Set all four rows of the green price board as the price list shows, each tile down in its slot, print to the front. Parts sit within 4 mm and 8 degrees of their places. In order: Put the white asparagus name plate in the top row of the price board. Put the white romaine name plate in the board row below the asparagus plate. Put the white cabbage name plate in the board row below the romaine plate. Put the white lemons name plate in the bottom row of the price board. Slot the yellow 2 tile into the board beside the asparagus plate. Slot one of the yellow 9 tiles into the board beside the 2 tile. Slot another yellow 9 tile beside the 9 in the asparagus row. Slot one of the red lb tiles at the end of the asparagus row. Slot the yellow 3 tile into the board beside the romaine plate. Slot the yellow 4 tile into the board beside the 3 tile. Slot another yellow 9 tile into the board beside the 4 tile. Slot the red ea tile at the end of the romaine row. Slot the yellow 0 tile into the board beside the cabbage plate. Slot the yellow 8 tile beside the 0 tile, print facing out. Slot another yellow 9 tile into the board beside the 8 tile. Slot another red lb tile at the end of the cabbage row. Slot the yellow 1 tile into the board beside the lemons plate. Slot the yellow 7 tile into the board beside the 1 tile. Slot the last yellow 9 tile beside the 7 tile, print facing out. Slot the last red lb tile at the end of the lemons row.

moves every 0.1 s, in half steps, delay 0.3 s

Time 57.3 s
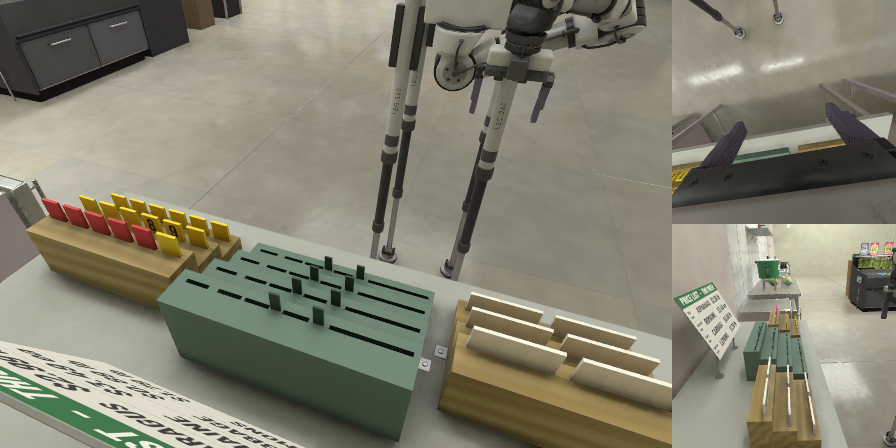C539 R586588443499600500594501466110e659551493

hold
B501498501
B505494504
B511489507
B518483511
B523477514
B528472518
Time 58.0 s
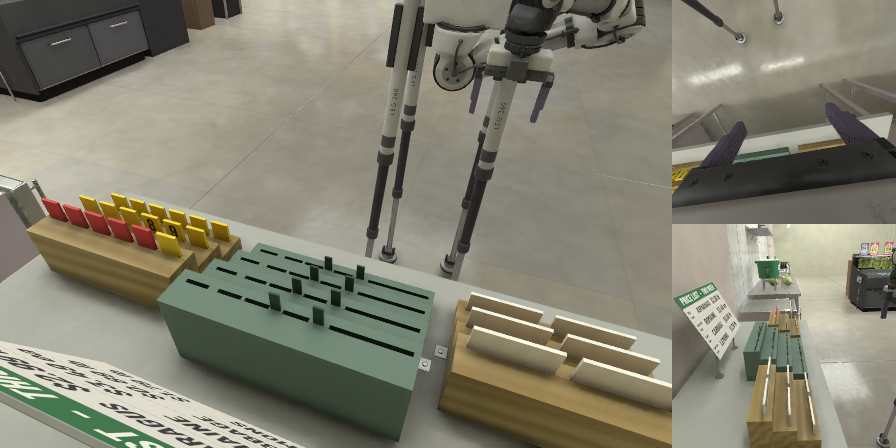C539 R586588443499600500594501467110e658551493

B532468521
B536464523
B539461525
B541459527
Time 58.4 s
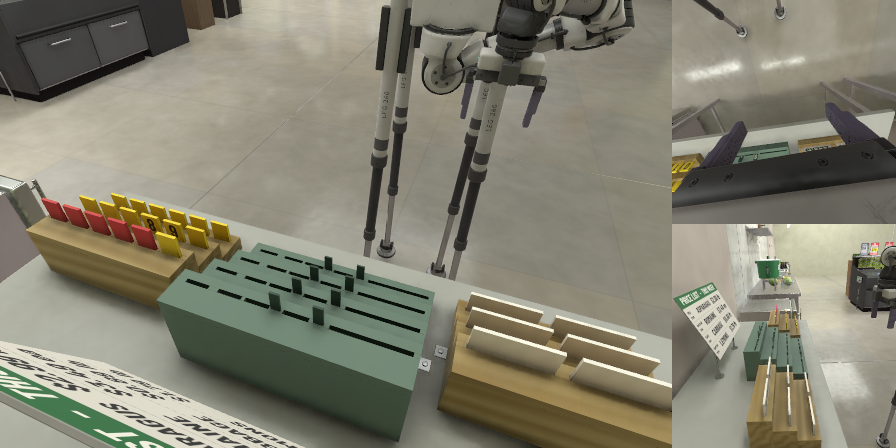C539 R579588436499600500596501471110e650551490

B543457528
B544456528
B544456528
B543458528
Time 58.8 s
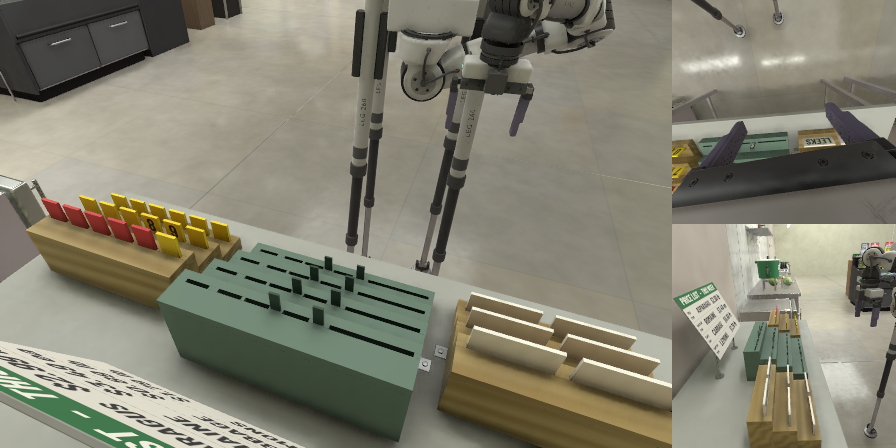C539 R568588425499600500598501478110e637551484

B541459527
B539462525
B536464523
B532468520
